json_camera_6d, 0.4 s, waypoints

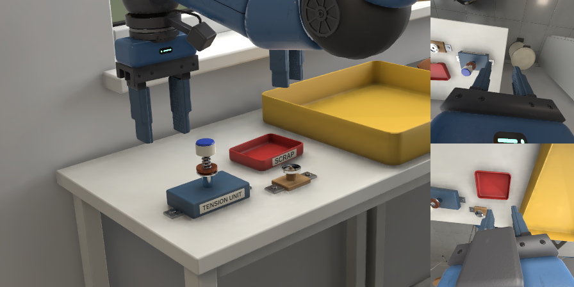R 122 -113 1206, 6 94 35, 54 -32 78, 40. L -69 -21 947, 6 94 35, -83 24 -51, 46. Base. Camera 472, -5 -93 -35
{"right": {"position": [0.122, -0.113, 1.206], "rotation": [-0.838, -0.141, 0.527, 0.542, -0.324, 0.775], "gripper": 0.040}, "left": {"position": [-0.069, -0.021, 0.947], "rotation": [0.556, 0.260, -0.789, -0.829, 0.240, -0.506], "gripper": 0.046}, "base": [0.000, 0.000, 0.000]}

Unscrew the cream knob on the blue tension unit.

{"right": {"position": [0.120, -0.113, 1.208], "rotation": [-0.839, -0.146, 0.525, 0.542, -0.325, 0.775], "gripper": 0.040}, "left": {"position": [-0.019, -0.040, 1.048], "rotation": [0.260, 0.326, -0.909, -0.964, 0.141, -0.226], "gripper": 0.046}, "base": [0.000, 0.000, 0.000]}
